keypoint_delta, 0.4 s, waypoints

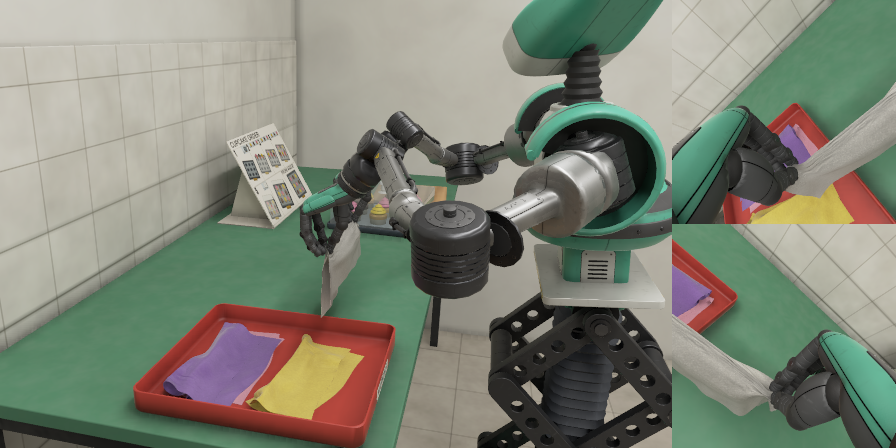R 36 381 1248, -3 100 -1, -99 -2 15, 0, tips 15 36 122, 21 46 124, 5 45 124, -12 47 122, -27 49 109. L -16 380 1056, -2 100 2, 93 2 -37, 0, tips 15 -36 123, 21 -47 124, 4 -44 124, -12 -47 122, -28 -49 109. Base. Camera 585, 1 30 95, 100 -2 0

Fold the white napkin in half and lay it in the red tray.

R499501501500500499500500499t505530485i497481490m500492495l500500500 L499501500504500498496500501t505467483i497520490m501509495r500500500l500500500 B487596505
